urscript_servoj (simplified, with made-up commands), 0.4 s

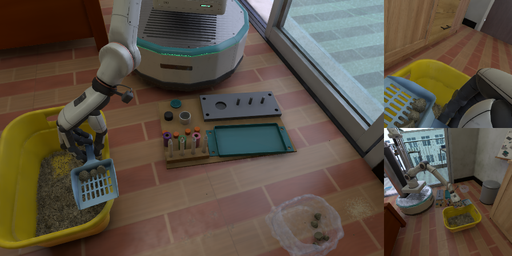R joints 9 58 81 101 -27 -39, 821 -190 248, 27 5 -96, 47 -88 9, 16, tips 20 46 177, 31 83 180, 6 83 180, -15 59 157, -32 63 143. Torso joints 24. Base. Camera 1213 119 895, -62 -2 -78, -9 100 4
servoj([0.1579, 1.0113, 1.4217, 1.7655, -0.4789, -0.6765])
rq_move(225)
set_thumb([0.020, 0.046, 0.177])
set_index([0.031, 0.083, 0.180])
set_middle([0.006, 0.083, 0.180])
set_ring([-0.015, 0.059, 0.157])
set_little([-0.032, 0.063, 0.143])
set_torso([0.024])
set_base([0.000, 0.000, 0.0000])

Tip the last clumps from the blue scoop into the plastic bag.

servoj([0.0346, 0.9822, 1.4920, 1.7284, -0.5043, -0.5815])
rq_move(252)
set_thumb([0.022, 0.070, 0.169])
set_index([0.029, 0.070, 0.176])
set_middle([0.007, 0.072, 0.175])
set_base([0.000, 0.000, 0.0004])
